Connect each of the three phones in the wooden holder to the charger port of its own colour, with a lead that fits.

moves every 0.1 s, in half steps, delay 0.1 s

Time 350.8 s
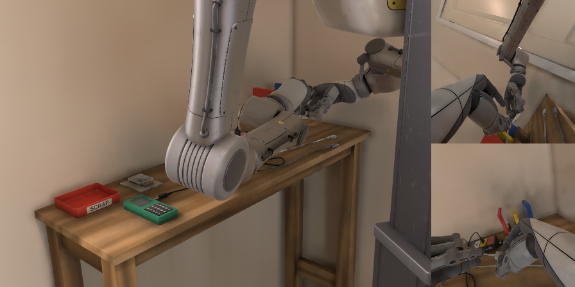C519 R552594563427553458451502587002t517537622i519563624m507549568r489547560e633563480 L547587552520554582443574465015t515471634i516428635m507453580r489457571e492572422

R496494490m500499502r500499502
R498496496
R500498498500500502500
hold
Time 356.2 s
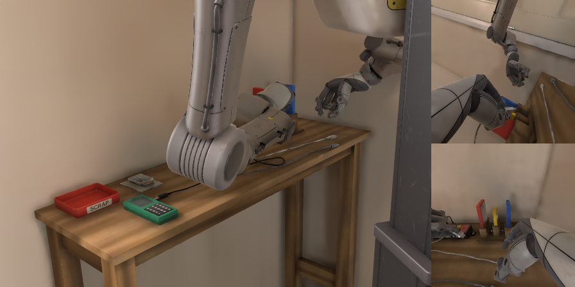C519 R569600579453584472450501587009t517533622i518568624m507547580r489543571e639557490 L534593563503562579435561454000t517457633i518440634m507451568r489454560e491571430

R521522529519498471500t500501500i500499500m499500500r500500499 L466496515477492523500t503468484
R521518529519498473500t500504499i500496499m500500499r500500499 L466498515477492523500t503468484
R521518527519498475500t500499501i500502501m500500501r500500501 L468498515477492523500t503468484i507533481
R517516521515500478500m500500501 L468496515475492523500t503468484
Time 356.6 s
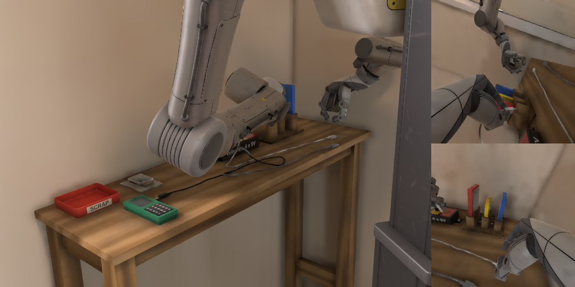C519 R574605586472595484448500586005t517535622i518566623m506547579r489544570e638555493 L526593566486573566429539441000t517457633i518440634m507451568r489454560e483567438

R512512514511500484500 L465496517475494523500t503468484
R506506506508500490500 L467496517477494523500t503468484
R502500502504500494500 L470498513479494523500t503468484
L478506509483494517500t503468484
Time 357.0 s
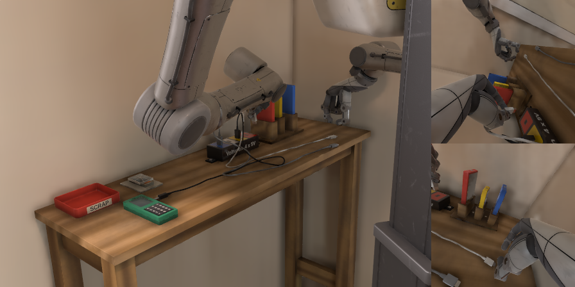C519 R578609590484598492448499585006t517534622i519567624m507547580r489544571e637554494 L518594570469580552428515433000t517457633i518440634m507451568r489454560e476561450

L488522504490496510500t504466483i507533482
L496522500t504466483
L500510498t504466483
Lt504466482i507534481
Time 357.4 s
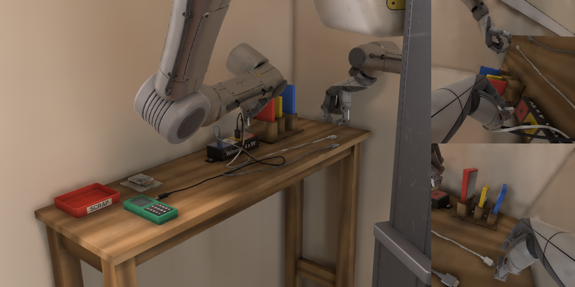C519 R578609591485599492448499585006t517534622i519567624m507547580r489544571e637554494 L514597571461581544429503430000t517457633i517440634m507452568r489454560e477559454

Lt504466482
Lt504466482
R500498498 L498502498t504466482
L498504498500502502500t504466482
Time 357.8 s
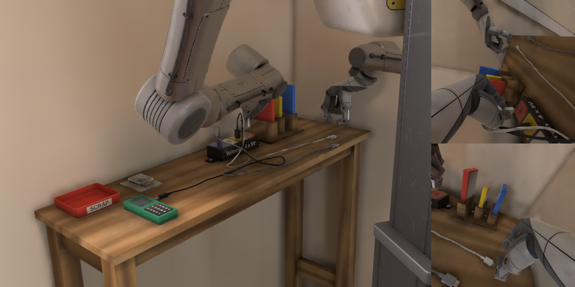C519 R578609591485599492448499585006t517534622i519567624m507547580r489544571e637554494 L514598571461581544429504430000t517457633i518440635m507452568r489454560e477559454

L498506498500504504500t504466482
L498506498t504466482
L498508498500502502500t504466482
L500508498t504466482
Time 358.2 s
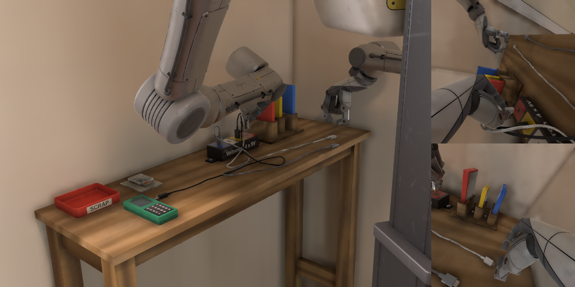C519 R578609591485599492448499585006t517534622i519567624m507547580r489544571e637554494 L514599571460580545427502431000t517457633i518440635m507452568r489454560e476559454

L500508498t504466482
L500508496t504466482
L500508496t504466482
L500506498t504466482
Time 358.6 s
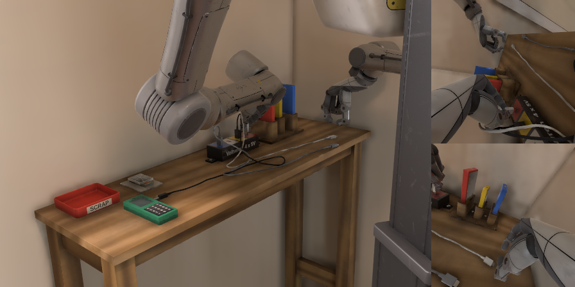C519 R578609591485599492448499585006t517534622i519567624m507547580r489544571e637554494 L514601571460580545427502432000t517457633i518440635m507452568r489454560e477559454

L500504498t504466482
Lt504466482
Lt504466482
Lt504466482
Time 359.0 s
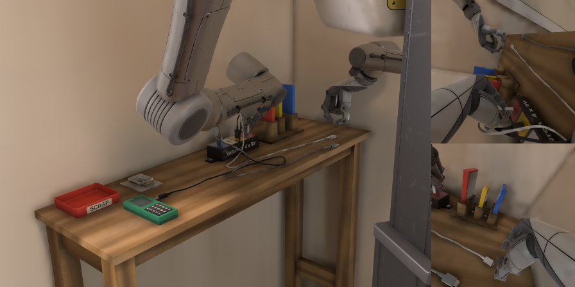C519 R578609590485599492448499585006t517534622i519567624m507547580r489544571e637554494 L514602571460580545427502432000t517457633i518440635m507452568r489454560e477559454

Lt504466482
L498504498t504466482
L498510498t504466482
L498514498t504466482
L498514498t504466482
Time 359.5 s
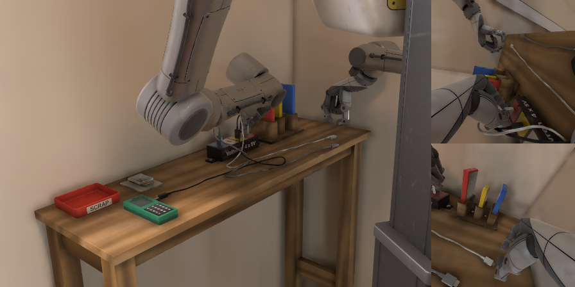C519 R578609590485599492448499585006t517534622i519567624m507547580r489544571e637554494 L514603571460580545427502432000t517457633i518440635m507452568r489454560e477559454

L496516498t504466482
L496516500t504466482
L496514498t504466482
L496518498t504466482
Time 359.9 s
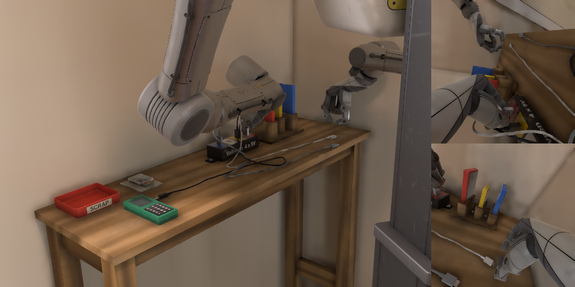C519 R578609590485599492448499585006t517534622i519567624m507547580r489544571e637554495 L514604571460580545427502432000t517457633i518440635m507452568r489454560e478559454

L496520498t504466482
L496520498t504466482
Lt504466482
L496520498t504466482
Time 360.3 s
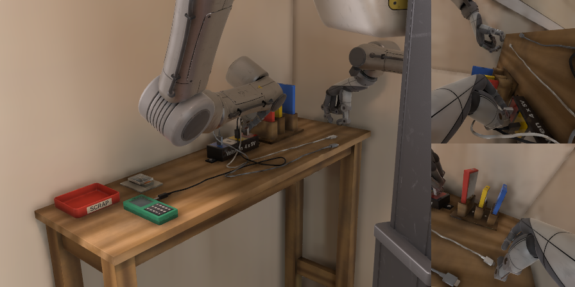C519 R578609590485599492448499585006t517534622i519567624m507547580r489544571e637554495 L514604571460579546427502432000t517457633i518440634m507452568r489454560e478560454

Lt504466482
Lt504466482
Lt504466482
R500498498498500504500 L496514498t503469485i506531484m500500501r500500501
R500494494498502510500 L494506498t501484494i503516493m500499504r500502505
R500492490496502514500 L494500498t499503500i500499500m500501509r500502509
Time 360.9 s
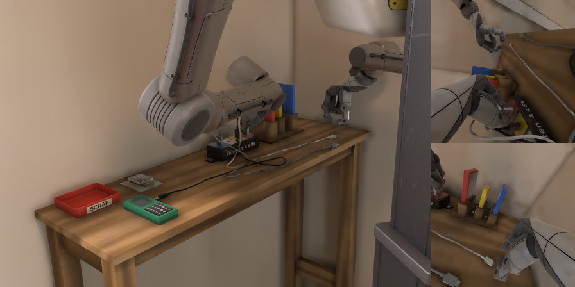C519 R578608590484598492448499585006t517534622i519567624m507547580r489544571e637554495 L514604571460580546427502432000t517457633i518440635m507452568r489454560e478560454

R498488486493502518500 L496502498498500500500t498510501i499492501m500501507r500501508
R499486484493502518500 L500494492t498511501i499492501r500501506
R500488486495502516500 L509474484t498509501i498492500m500500502r500501504
R500492490498502510500 L521454473502500498500t499504501i499497500m500500502
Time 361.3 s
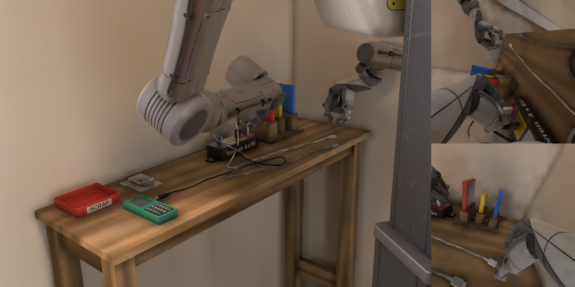C519 R577607588473595488450496586006t517534622i519567624m507547580r489544571e640556492 L514604571460580544427501432005t516465634i517434635m507452576r489456569e477559454

L533440463504500496500t500501500i499500500m500500502
R500498498498500502500 L537446461506502490500t500499500i500501500m499500502
L537466467513506480500m499500502
L535482473519508475500t500499500i500501500
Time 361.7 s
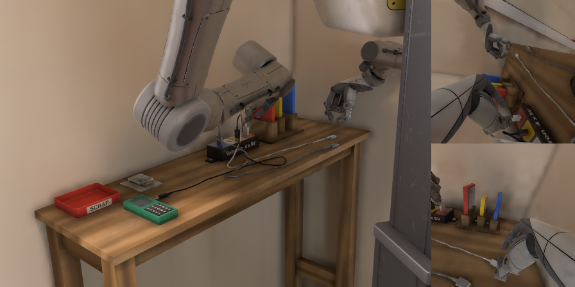C519 R577606587468594487451495587006t517534622i519567624m507547580r489544571e641556491 L520593564464580547427506432010t515468634i516431635m507453578r489457572e476561449

L533490475521508473500m500500502
L533492477521508473500
L533494477521508473500
L533494477521508473500
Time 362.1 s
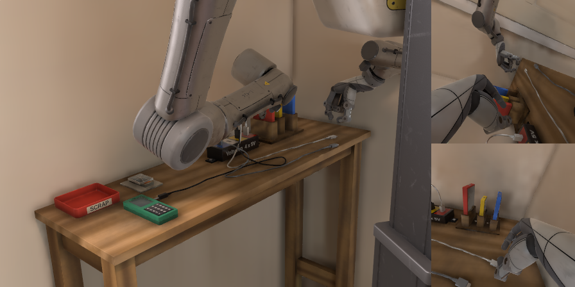C519 R577606587468594487451495587006t517534622i519567624m507547580r489544571e641556492 L527590560480579558426527438009t516467634i516431636m507453580r489457572e478566438

L533494477521508473500
L533496477521510473500
L533496477521510473500
L531496477519508473500
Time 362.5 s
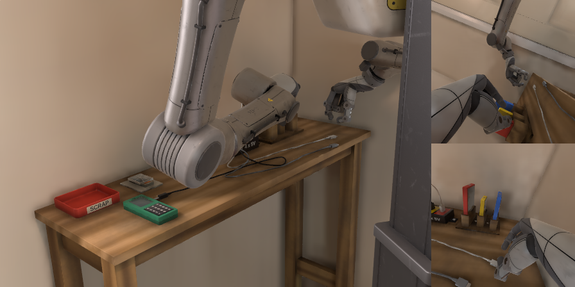C519 R577606587468594487451495587006t517534622i519567624m507547580r489544571e641556492 L537588555502570572431553450009t516467634i516432636m507453580r489457572e483569428

L529494479517506475500
L525496483515506480500
L518498487512504486500
L510498492508502490500
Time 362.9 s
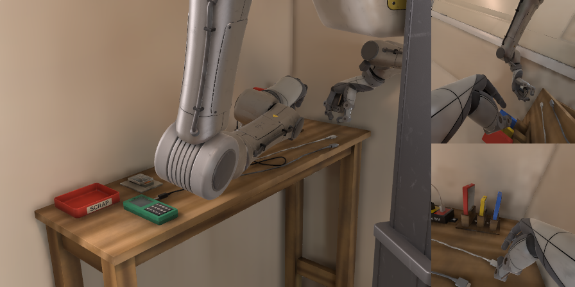C519 R577606587468594487451495587006t517534622i519567624m507547580r489544571e641556492 L544587551517558579440570461009t516467634i516432636m507453580r489457572e488571422

L504498496
hold
hold
R498514496502502500500
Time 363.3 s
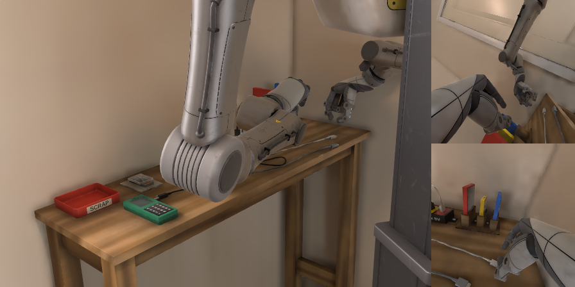C519 R577606587468594487451495587006t517534622i519567624m507547580r489544571e641556492 L545587551520555581443574464009t516467634i516432636m507453580r489457572e490572421

R496532494502504500500
R494544494500504498500
R494546496500504498500
R494538496
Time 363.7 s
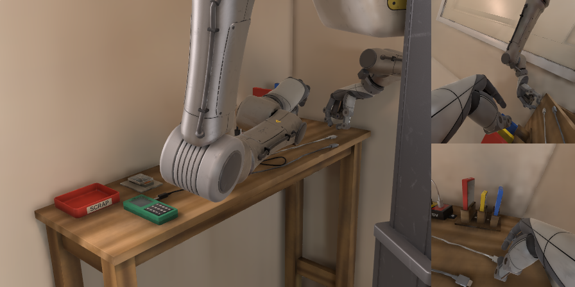C519 R576612586468594487452495588007t517534622i519567624m507547580r489544571e638557490 L545587551520555581443574464009t516467634i516432636m507453580r489457572e490572421

R498526496
R500512498
hold
L500500498
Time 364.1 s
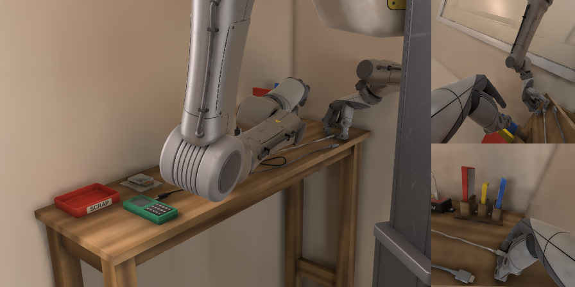C519 R576618586468594488453495588006t517534622i519567624m507547580r489544571e636557490 L545587550520555581443574464009t516467634i516432636m507453580r489457572e490572421

Rt500501501i500498500
Rt501504500i500495500
Ri500495500
Rt500504501i500495500
Rt500504501i500495500
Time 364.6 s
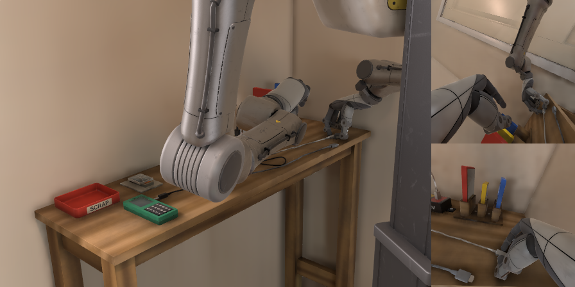C519 R576618586468594488453495588002t517537622i519564624m507547580r489544571e636557490 L545587550520555581443574464009t516467634i516432636m507453580r489457572e490572421

Rt500501500i500498499
Rt500504498i501495497m500500498r500500498
Rt501508497i502491495m500500496r500500497
Rt501508497r500500497
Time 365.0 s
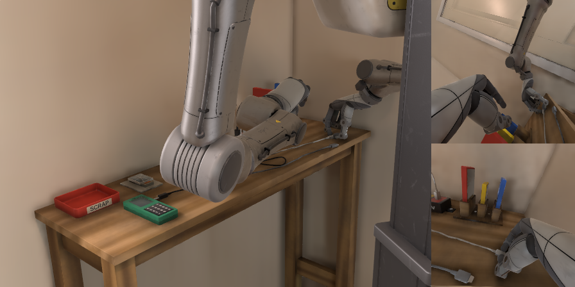C519 R576618586468594488453495588000t518538622i519562624m507547579r489544571e636557490 L545587550520555581443574464009t516467634i516432636m507453580r489457572e490572421

Rt500509497m500500497r500500497
Rt500509497i501492496m500500497r500500497
Rt500509497m500500497r500500497
Rt500509497m500500497r500501497
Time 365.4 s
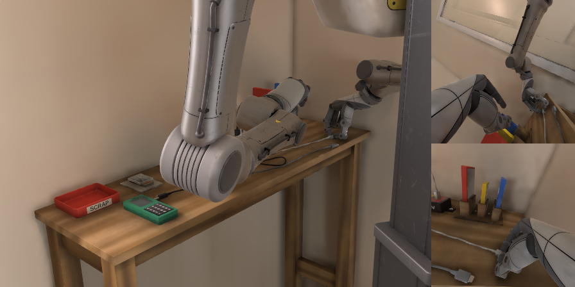C519 R576618586468594488453495588000t518538622i519561623m507547575r489544567e636557490 L545587550520555581443574464009t516467634i516432636m507453580r489457572e490572421

Rt500509497m500500497r500501497
R500496498
R500494500t500509497m500500497r500501497
R498494500t500508498i501494498m500501497
